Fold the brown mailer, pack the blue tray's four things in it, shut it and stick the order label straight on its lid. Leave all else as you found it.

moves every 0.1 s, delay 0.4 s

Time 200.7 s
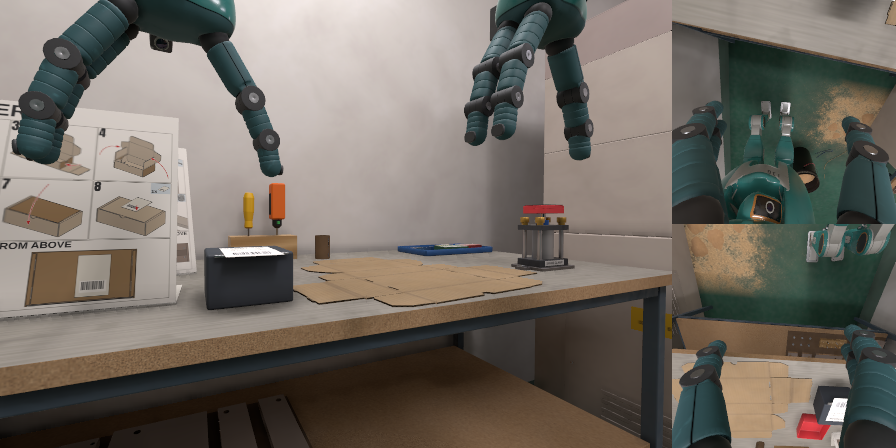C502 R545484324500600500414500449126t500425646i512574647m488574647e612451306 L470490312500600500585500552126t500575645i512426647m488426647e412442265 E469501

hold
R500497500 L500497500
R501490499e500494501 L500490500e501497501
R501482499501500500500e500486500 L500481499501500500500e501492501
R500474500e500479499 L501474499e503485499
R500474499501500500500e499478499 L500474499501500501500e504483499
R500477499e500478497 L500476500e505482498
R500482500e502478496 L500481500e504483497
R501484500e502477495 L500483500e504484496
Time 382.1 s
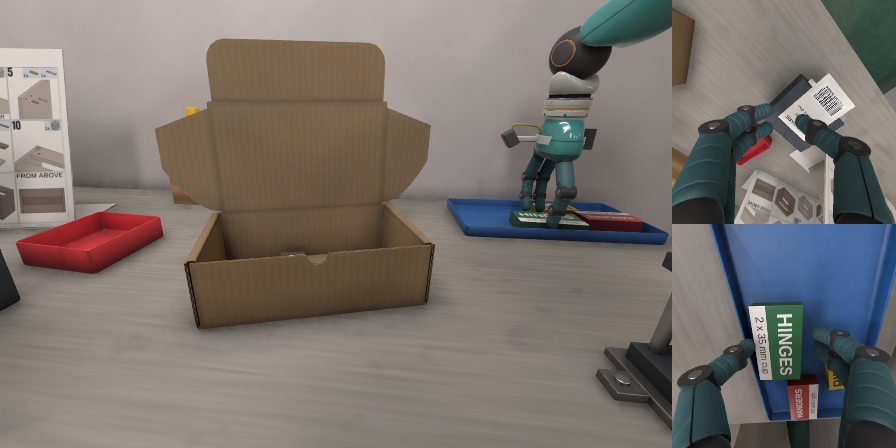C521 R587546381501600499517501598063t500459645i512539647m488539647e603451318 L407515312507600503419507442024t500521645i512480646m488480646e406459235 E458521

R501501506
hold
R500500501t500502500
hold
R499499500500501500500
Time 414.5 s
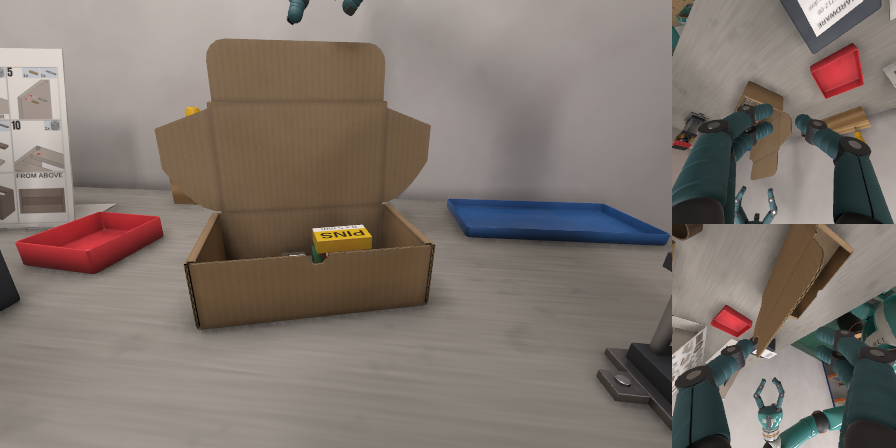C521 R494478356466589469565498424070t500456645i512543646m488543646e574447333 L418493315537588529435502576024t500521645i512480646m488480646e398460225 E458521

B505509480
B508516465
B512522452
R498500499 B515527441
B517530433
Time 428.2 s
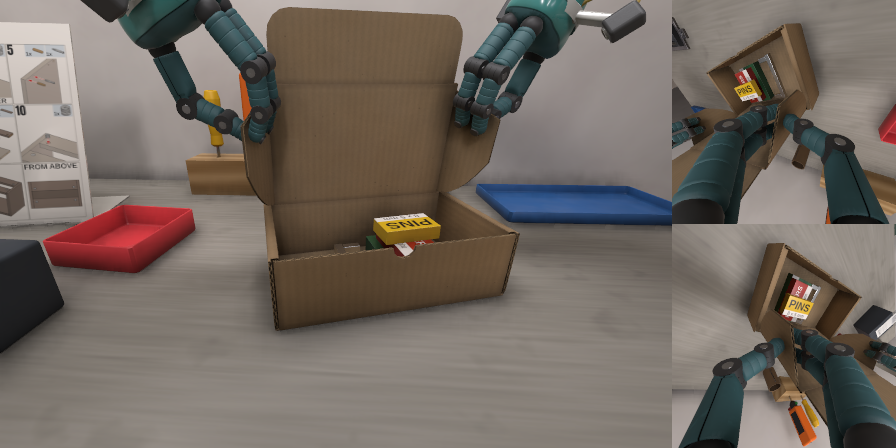C524 R538512345453588494431459440000t500493645i512508647m488508646e615470293 L479513331544589516411540519000t500507645i512492647m488491647e401466268 E484523

R496504494497511501500t500508497i500489495m500492497 L505503496498488498500
R496505493497511502500 L506504496499489498500
R496505492499511502500 L506505496500489498500
R496506491499510502500 L506505495500489498500
R496506491500510503500 L506505495501490498500
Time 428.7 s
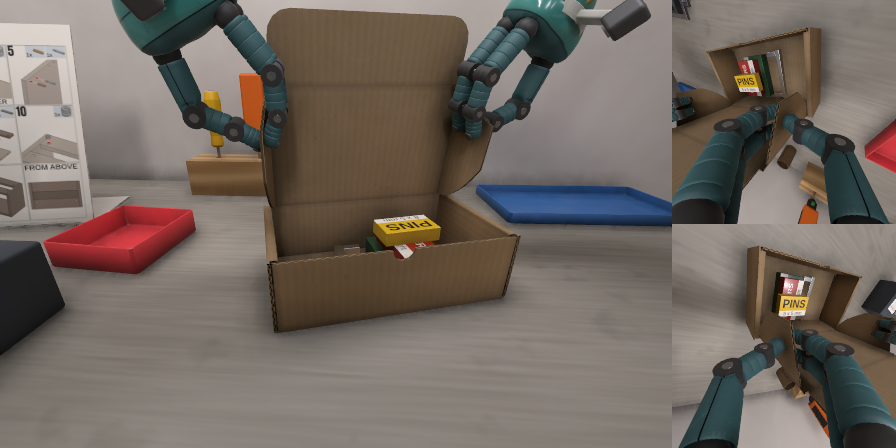C524 R537513342452587499420455461000t500493645i512509647m488508646e618468290 L482514329543588521411545494000t500507644i512491647m488491647e400465267 E484523

R498508491504506503500i500488494 L505507494505494500500
R500510489509502503500 L503509491510498502500
R501511488511500503500 L502511490512500503500t500493497i500511495
R501511489511499503500 L502511491511500503500
R500511490511498503500 L502511492511501503500
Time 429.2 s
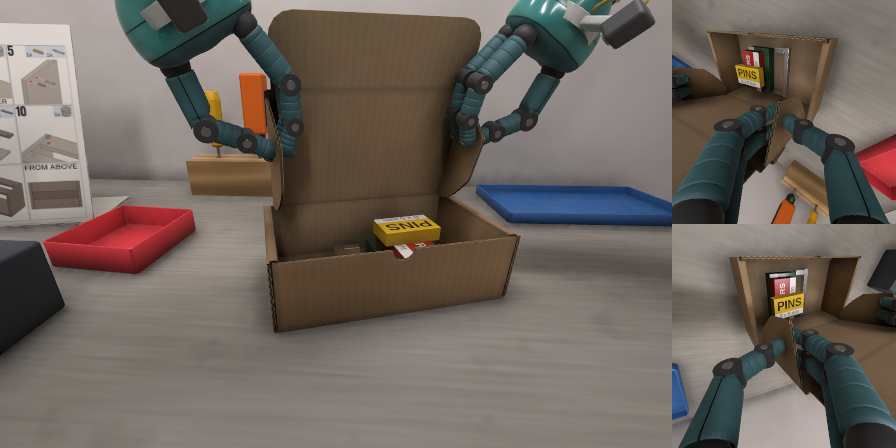C524 R535516339449585509415452478000t500493645i512509647m488508646e623466284 L485516327540586531415547478000t500507644i512491647m488492647e399465266 E484523

R500512491512498503500 L502511493511502503500
R501512491512498503500i500487493 L501512493511502503500
R501512492511497502500 L501512493512502504500
R499512493511496501500 L502510495511503505500e501509501
R499511494511496501500 L502509496510504505500e502507501
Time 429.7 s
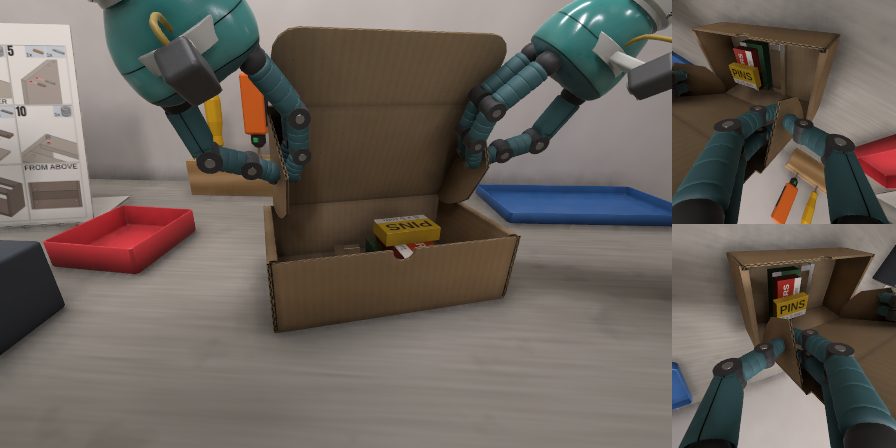C524 R536520335445580525418453469000t500493645i512509647m488508646e628461276 L486521322535581547412546487000t500507644i512491647m488492647e396467265 E484523

R499511495511495500500 L501510497510504506500
R499511495511495499500 L501510497510504506500
R498511495511495499500 L501510497510504506500
R498510495511495500500t500507498i500485493m500494498 L501509498510505506500
R498510495511495500500 L501509498510505506500i500512494m500509496
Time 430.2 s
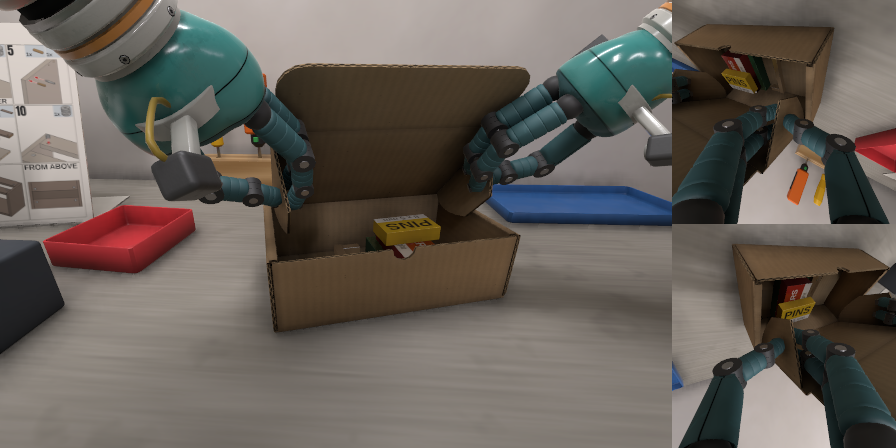C524 R537524331441570539421458456000t500493645i512510647m488507646e631458270 L487525319532572562409541500000t500507644i512491647m488493646e396472264 E484523

R498510495510495499500 L501509498509504506500
R498507496507497500500 L501505499506503504500
Rm500496498
Lm500507497
hold
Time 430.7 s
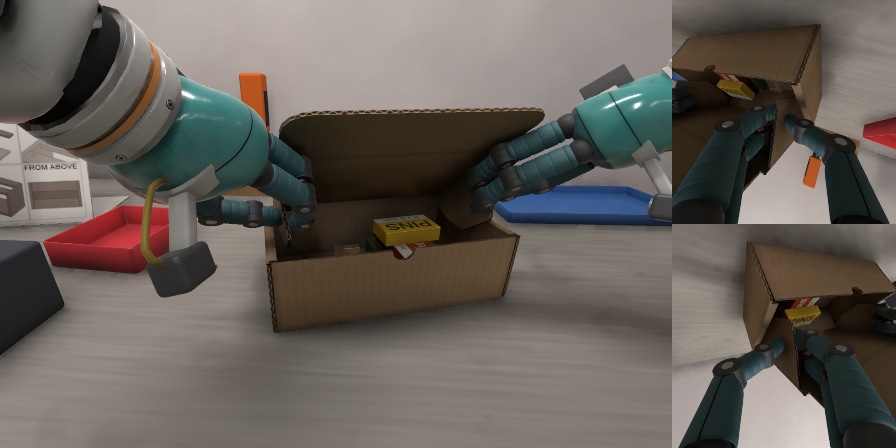C524 R538529329438561550424471442000t500492645i512510648m488506646e633462267 L487531317529562573405528514000t500508645i512491648m488494646e397480264 E484523

Rt500506498i500488494m500497499 L501500501t500494498i500510495m500505498
Rt500502499i500496498m500499499 Lt500498499i500503498m500502499
Rt500499500i500501500m500501500 Lt500501500i500499500m500499500
Rt500498500i500502500m500502500 Lt500502500i500498500m500498500
Rt500497500i500503500m500504500 Lt500503500i500497500m500497500
Rt500496500i500504500m500505500 Lt500504500i500496500m500495500
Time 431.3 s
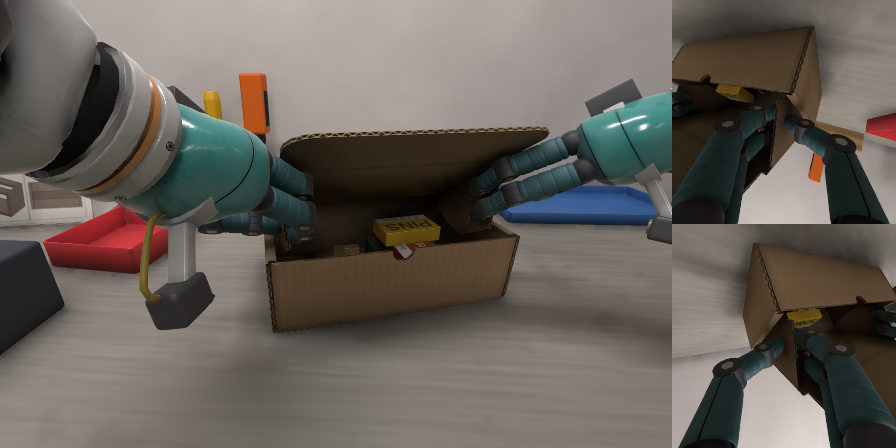C524 R538530329437558552425473440000t500492645i512510648m488506646e634463266 L487531317529560575405525517000t500508645i512490648m488494646e397481264 E484523

Rt500495499i500504499m500506500 Lt500506500i500496499m500494500
Rt500495500i500502499m500505501 Lm500495500
Rt500497500i500500499 Lt500502500i500499499m500496500
hold
hold
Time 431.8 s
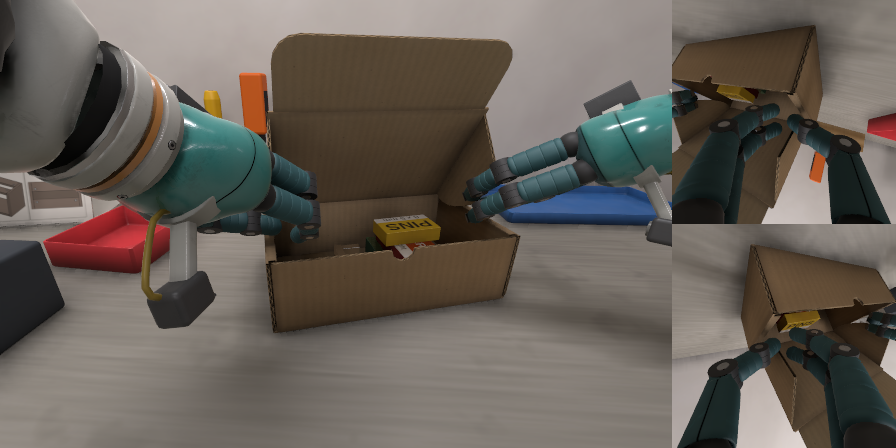C524 R537530328437558551426473439010t500486645i512515648m488511646e634463267 L487531317529560574405525517009t500514645i512486648m488489646e397481264 E484523

hold
R502498499 L499500499
R512489493499499498500 L498496495499500500500
R521480487499499496500 L497492491498501500500
R520481490501496497500 L497492490498501500500
R514489500503493499500 L497494492498501500500
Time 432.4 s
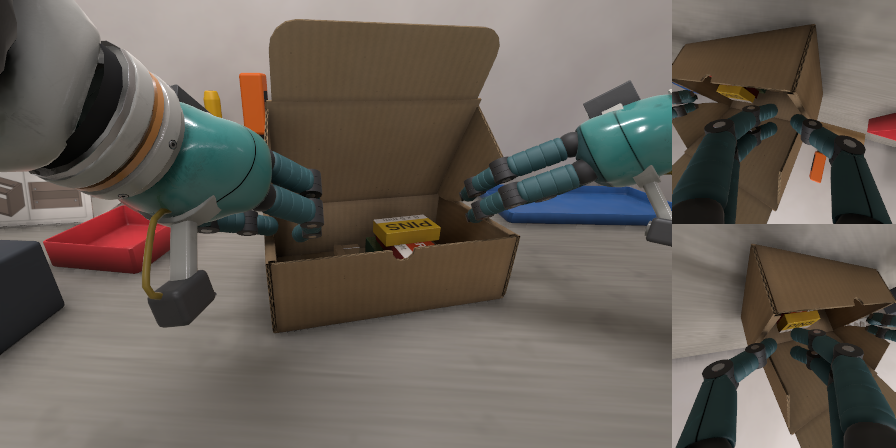C524 R538530328437558551426473439014t500483645i512515647m488514647e634463266 L487531317529560574405525517014t500516645i512485647m488485646e397481264 E484523

R512494508505491499500 L498495495498501500500
R512495510505490499500 L498495496498501500500
R512496510505490500500 L497496495498501500500
R510500513507486503500 L493495495497502500500
R509504517508482505500 L489494497495504501500e489480491
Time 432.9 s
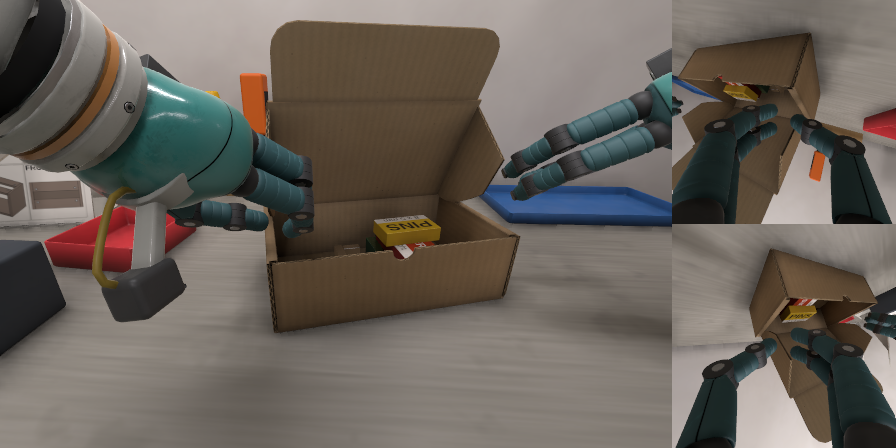C524 R547523327435559547431479431014t500483645i512515647m488514647e631443260 L486528313531562572405526518014t500516645i512485647m488485646e394477262 E484523

R508509518508479505500 L486494499494505502500e488475489
R506513517507477504500 L485494500494505502500
R503514514506476501500e493526528 L484495499493505502500
R501513512506476499500e489523530 L484494499493505502500
R498512510505475496500 L484493499493505502500
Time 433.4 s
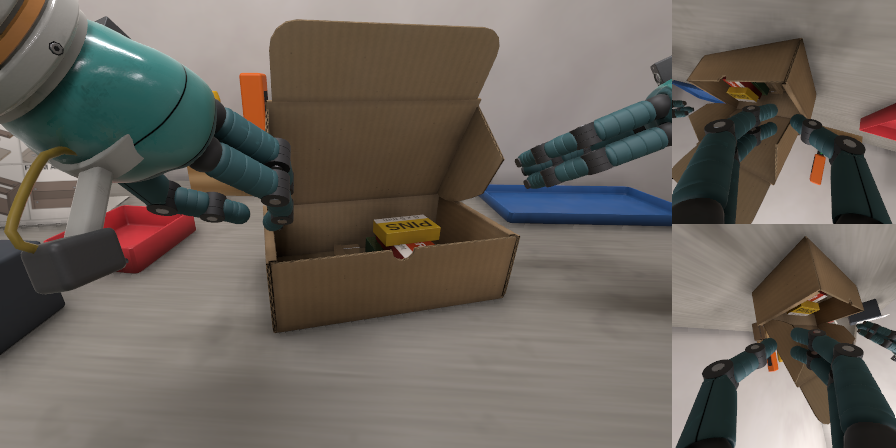C524 R552523334420550533455486412014t500483645i512515647m488514647e632450264 L481525311533568565406526521014t500516645i512485647m488485646e389469258 E484523

R498513507504475494500 L484495499493505502500
R497511507504477493500 L484495500493505502500
R497511507504477493500 L485494500494504502500
R497507505502483495500 L490496500496503502500
R499503502 L495498500
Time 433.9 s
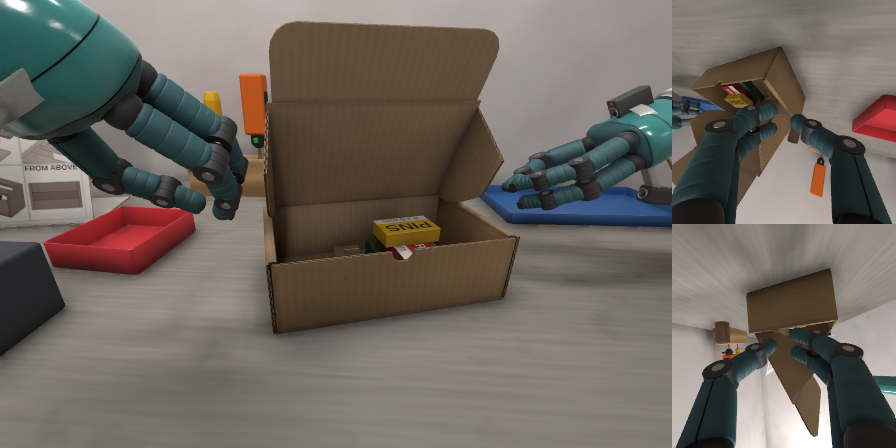C524 R552530339413550502495495400014t500483645i512515647m488514647e628461276 L473522310536576554407526526014t500516645i512485647m488485646e385459253 E484523

L499500499499501500500
hold
hold
R499500500 L500500501
Rt500493503i500507502m500508502
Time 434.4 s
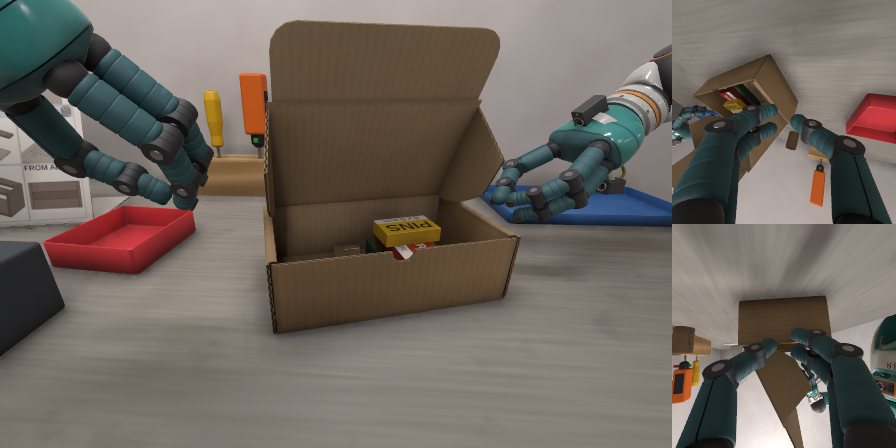C524 R551534341420557480523498403014t500483645i512515647m488514647e619469288 L468520310537581546408525530014t500516645i512485647m488485646e383452248 E484523

Rt500468504i500532504m500533504
Rt500444499i500554500m500564496
Rt500430484i500568487m500568488
Rt500445479i500553483m500558478
Rt500466480i500536482m500534481
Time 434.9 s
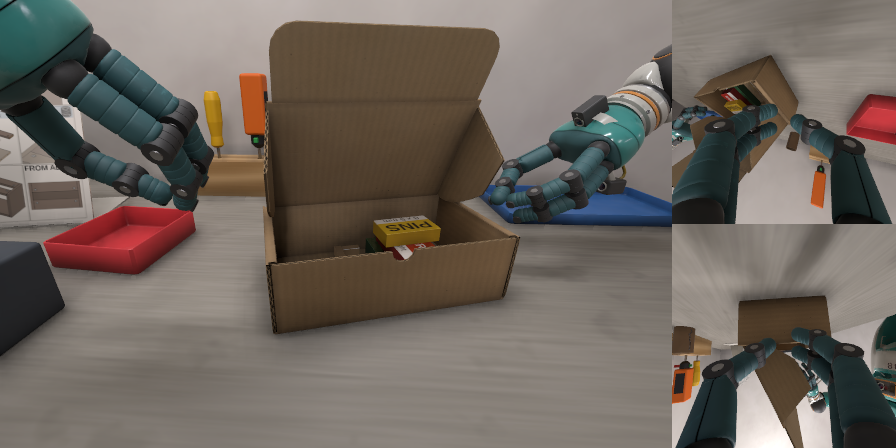C524 R551534341420557480523498403022t500480647i512519648m488518648e619469288 L468521310537581546408526530014t500516645i512485647m488485646e383452248 E484523

Ri500520486
Rt500494494
Rt500497496
Rt500498497 Lt500503500i500498500m500497500
Rt500499499 L505495498502502501500t500504500i500496500m500496500
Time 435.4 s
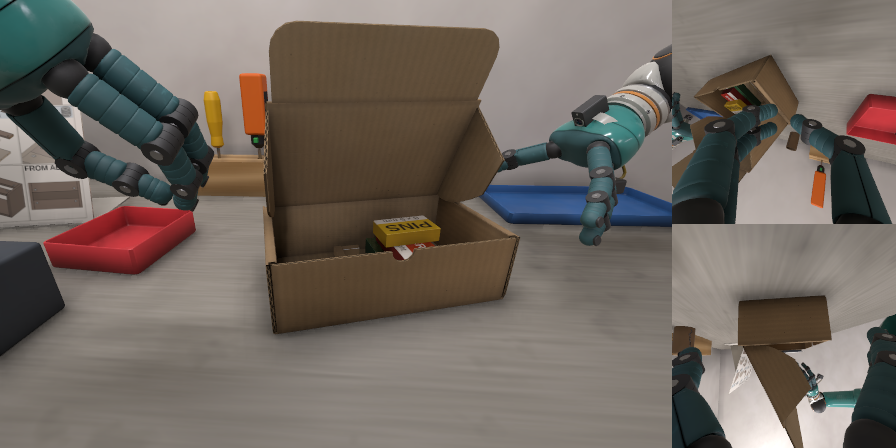C524 R551534341420557480523498403126t500403631i512595635m488599632e620469288 L468521310537581546408526530014t500516645i512485647m488485646e383452248 E484523

L512487496505506502500
L517483495507509502500
L517482495507510502500
L517483495507510502500
L517482495507509502500
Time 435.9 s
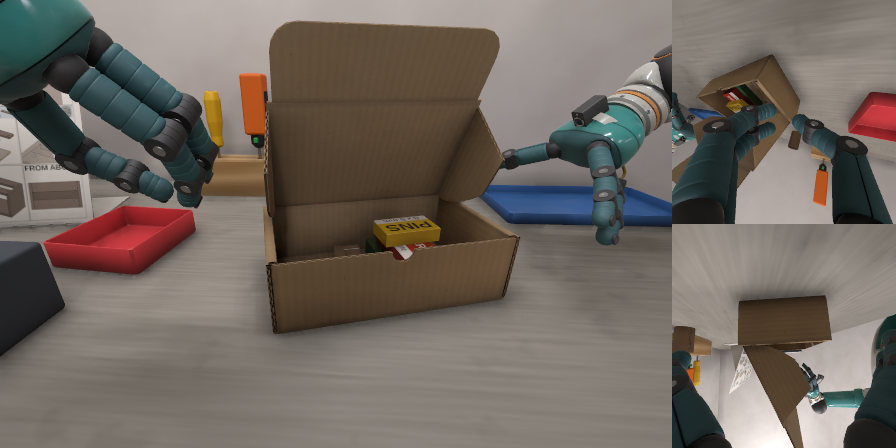C524 R551534341420557480523498403126t500398626i512601629m488602629e620469288 L470519309538580547408524532019t500519645i512483647m488483646e383452248 E484523

L517482496507509502500
L517482496507509502500
L517483496507510502500
L517483497508511503500
L517483499508511503500e508488504
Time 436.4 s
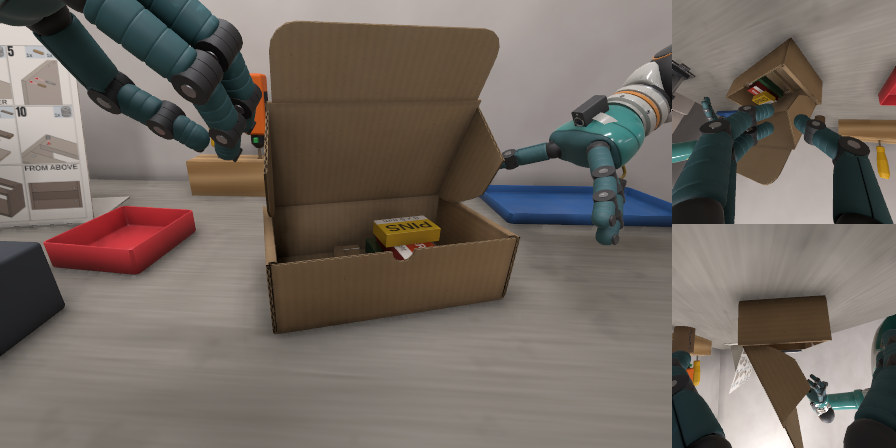C524 R551534341420557480523498403126t500398626i512601629m488602629e620469288 L480508307544575550416514552022t500520645i512481647m488481646e386447250 E484523

L517483499508510502500e508490504
L517484502509511502500e507492504
L516486506509512503500
L515488508509512503500
L516487509510512503500
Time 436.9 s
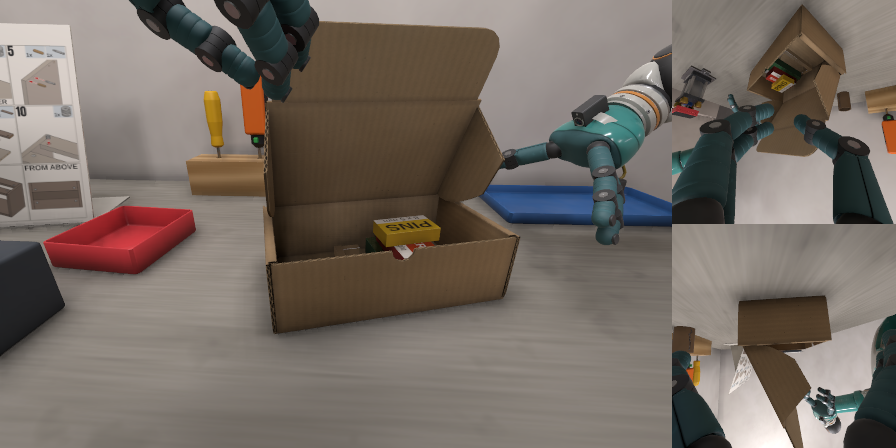C524 R551534341420557480523498403126t500398626i512601629m488602629e620468288 L488499306549570551426503568022t500520645i512481647m488481646e389443252 E484523

L515489511510512503500
L513491514509512502500
L512493516509513502500
L511493516510513503500
L511493517510512503500
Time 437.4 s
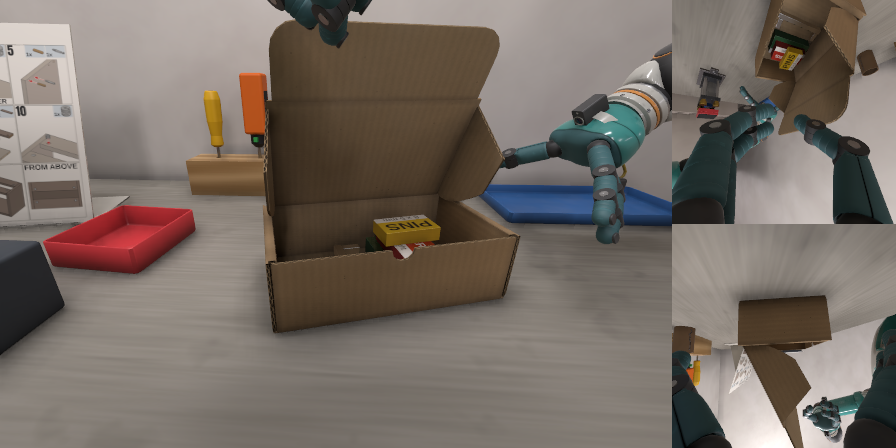C524 R551534341420557480523498403126t500398626i512601629m488602629e620468288 L498491310558564551445484582022t500520645i512481647m488481646e395439256 E484523

L511494518509512503500
L511495518509512503500
L511494518510512503500
L507496513507508502500e507502506
L503498506503504500500e503499502
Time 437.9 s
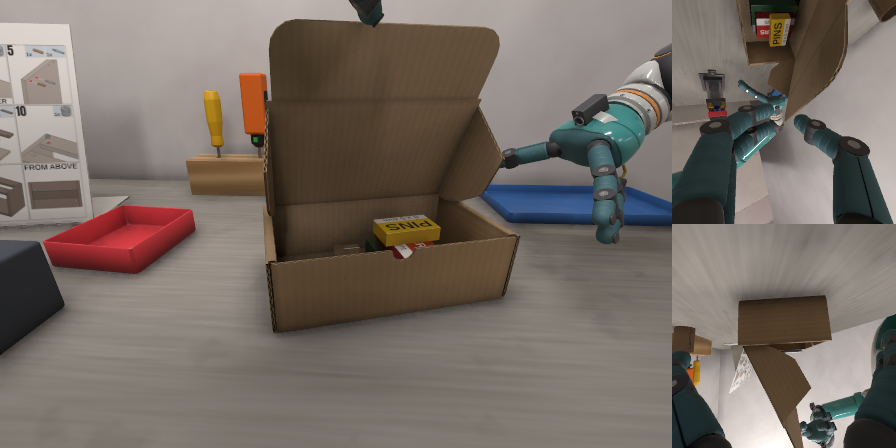C524 R551534341420557480523498403126t500398626i512601629m488602629e620468288 L505487319566559546467467589022t500520645i512481647m488481646e400437259 E484523

L500499501501501500500e500500500
Le499501500
hold
hold
R491506498t500502501i500498501m500498501 L499506503499500500500
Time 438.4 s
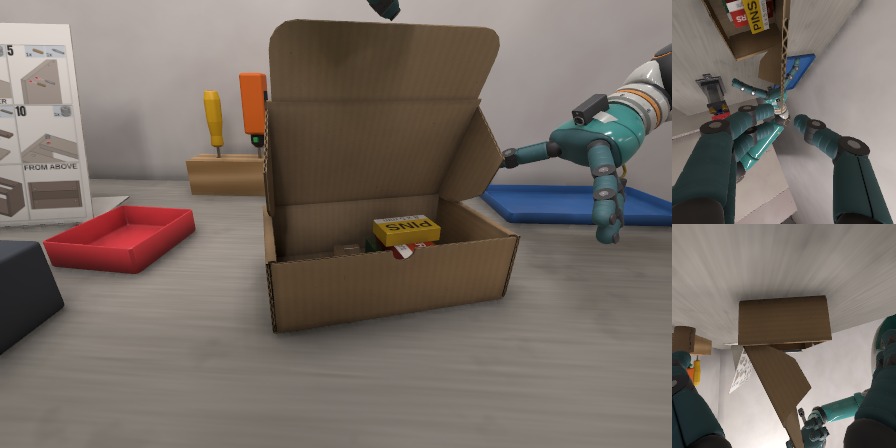C524 R551534341420557480523498403126t500398626i512601629m488602629e620468288 L508486324571556543480458588022t500520645i512481647m488481646e403437262 E484523

R481513496501500500500t500501501i500499501m500499500 L498512505
R476517495t500504503i500497502m500497502 L498515507498500499500
R477515496t500500501i500499500m500501499 L498514508498500499500
R477516495t500503502i500496502m500498501 L498514507
R479515495t500503502i500498501m500497502 L499513506499499500500
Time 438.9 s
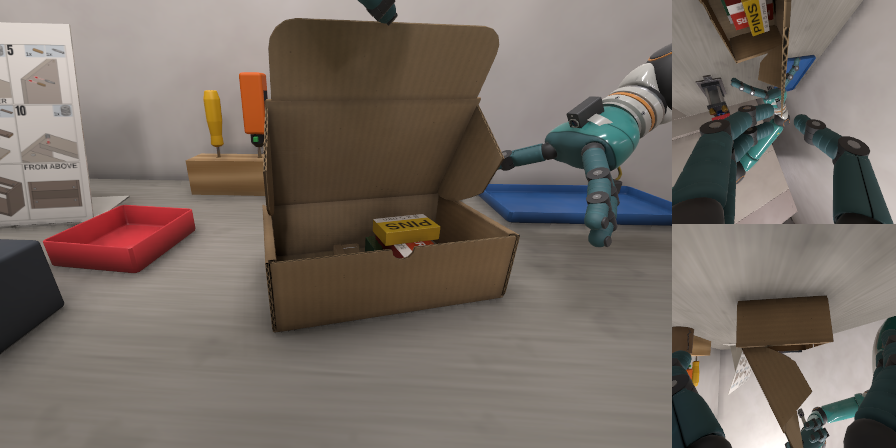C524 R547536340420557481523499403126t500399626i512600630m488601630e619470289 L508488325570557543480459589022t500520645i512481647m488481646e403439263 E484523

R487509497t500502502i500499501m500498501 L499508504
Rt500505504i500496503m500496503 L500503502499500500500
Rt500500501i500499500m500499500 L500500500
Ri500501499m500499500
Rt500503503i500498501m500496502 Lt500497500i500504500m500503500
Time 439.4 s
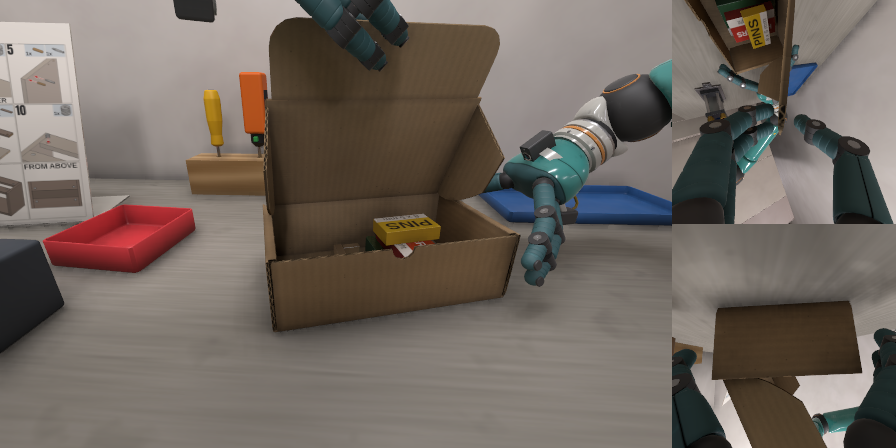C524 R536543338420557481523499403126t500402629i512596633m488598631e616474291 L507495328571557542479461590022t500520645i512481647m488481646e403444265 E484523

Rt500512509i500489508m500488508 Lt500496500i500505500m500504500
Rt500514510i500488508m500488508 Li500505500
Rt500513509i500490507m500489508 Lt500496500i500505500m500504500
Rt500512507i500487508m500499500 Lt500496500i500505500m500504500
Rt500498499i500488506m500501499 Li500505500m500504500
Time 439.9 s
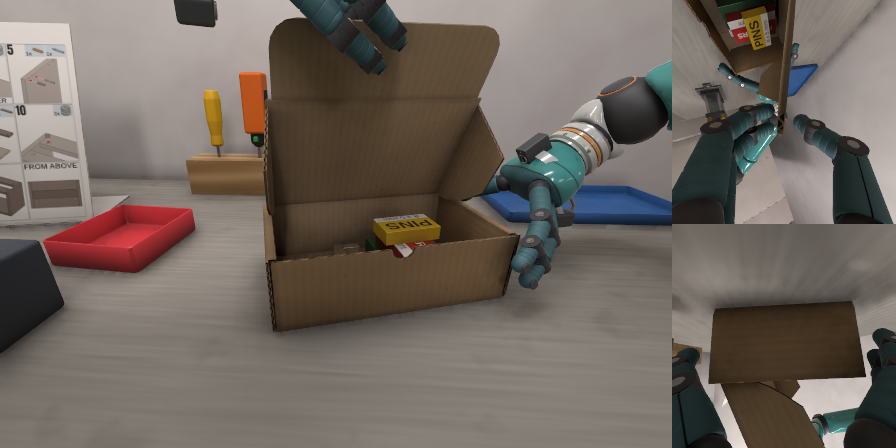C524 R536544337420557481523499403126t500407634i512592635m488593635e616474292 L507495329571558541479462590017t500518645i512484647m488483646e403445265 E484523

Ri500487505 Lt500496501i500505500m500504501
Rt500501500i500498500m500495503 Lt500496501i500505500m500504501
Rt500510505i500501500m500492505 Lt500496500i500505500m500505500
Rt500512505i500502499 Lt500495500i500504500m500506500
Rt500510505i500494503m500493504 Lt500495498i500504498m500504498
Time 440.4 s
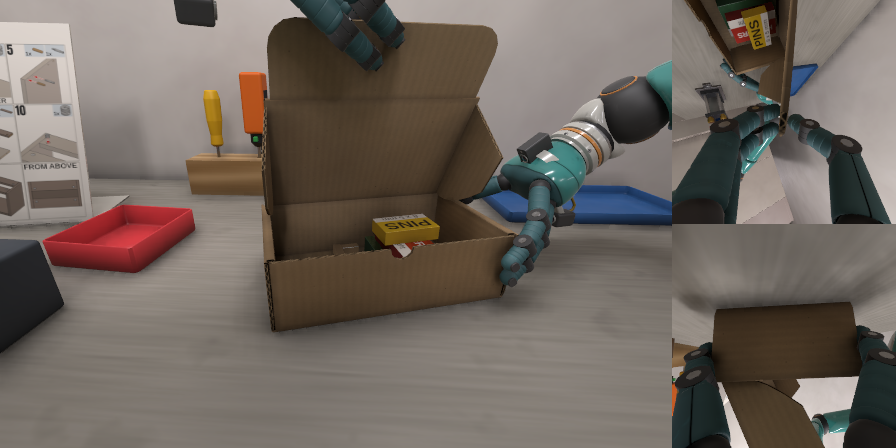C524 R536543338420557481523499403126t500416640i512579644m488587638e616474292 L507495329571558541479462590007t500513645i512490647m488488646e403445265 E484523

Ri500490504m500493503 Lt500486493i500511494m500510495
Ri500490504m500492504 Lt500479487i500517490m500516491
Rt500509504 Lt500477486i500518490m500517491
Rm500494503 Li500519491m500518491
hold
hold
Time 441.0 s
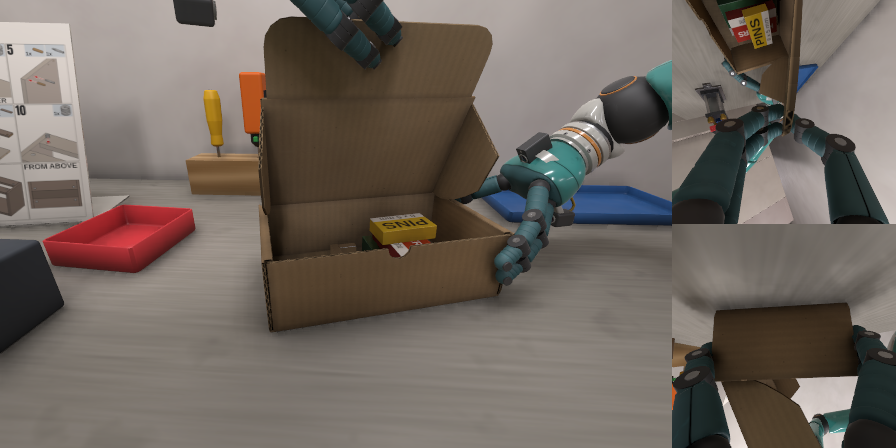C524 R536543338420557481523499403126t500419642i512576645m488582642e616474292 L507495329571558541479462590000t500508645i512494646m488493646e403445265 E484523

L500501499506500501500
L500503496512500503500
L500504494514500504500
L500504495514500503500
L499503496514499503500
L498503497514499503500
L498503497514500503500i500520489m500515492
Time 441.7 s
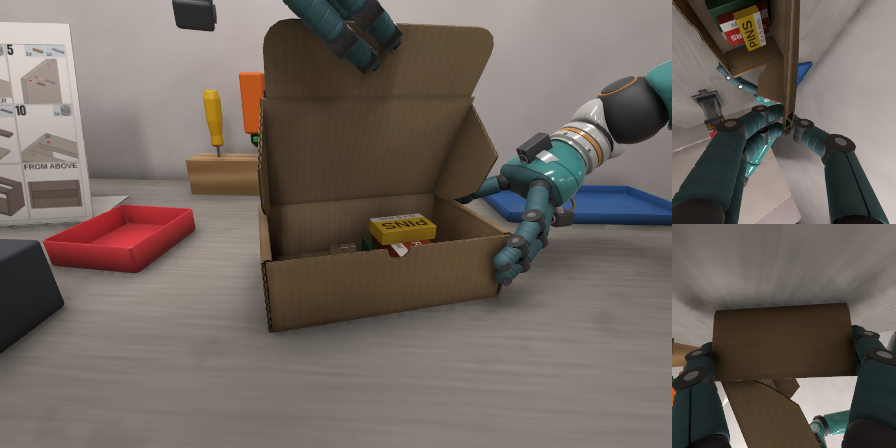C524 R536543338420557481523499403126t500419642i512576645m488581642e616474292 L507495328569555547480451585000t500508645i512494646m488494646e403443265 E484523

L498504497515500503500
L499505496515499504500
L499506496515499504500
L499506496515500504500m500513493
L499507496515500504500
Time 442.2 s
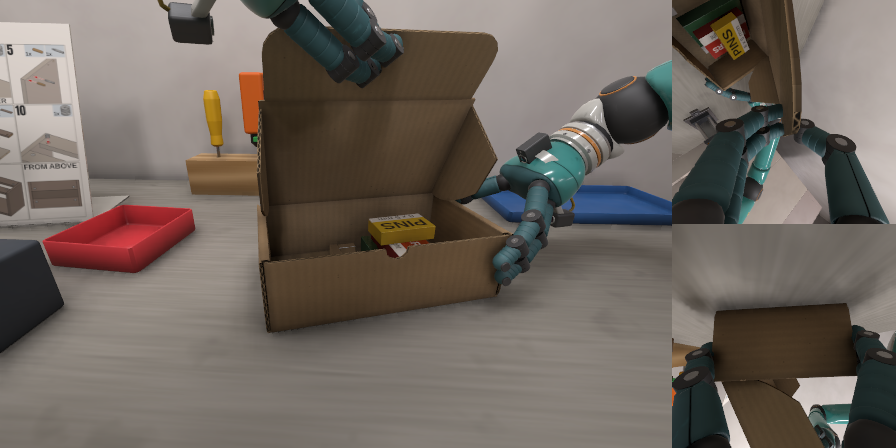C524 R536543337420557481523499403126t500419642i512576645m488581642e616474292 L507497325566545560483430570000t500508645i512493647m488495646e399456265 E484523

L499508497515500504500
Ri500490503m500495502 L499508497515500504500i500522489m500511495
L499508497515499504500
L499508497515499504500
L499509497515500504500
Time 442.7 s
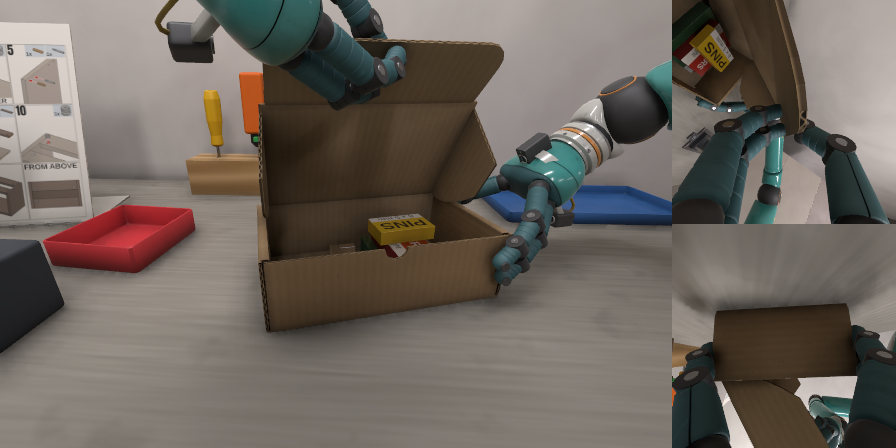C524 R536543338420557481523499403126t500419642i512576645m488581642e616474292 L508499323564530571489412547000t500509645i512492646m488497645e397472266 E484523

L498509498515500504500
L498510499515500504500
L499510499515500504500
L499510499515499505500e502520494
L499510500515499505500e502519494
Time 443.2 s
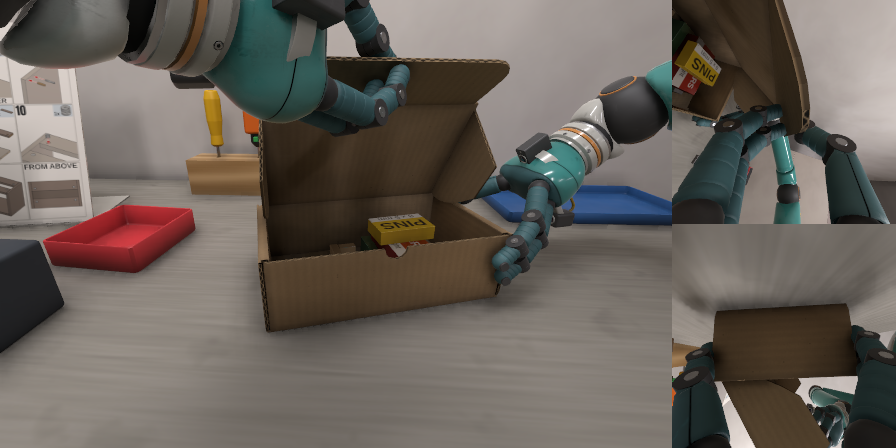C524 R536543338420557481523499403126t500419642i512576645m488580642e616474292 L508502320562514577494403522000t500509645i512492646m488497645e398486264 E484523

L498511500515500504500e501520492
L498511500514500504500e501522491
Ri500490504m500497502 L498510501514499505500e502520492
L498511502515499505500e502519492
L498511502515500504500t500476486m500509495
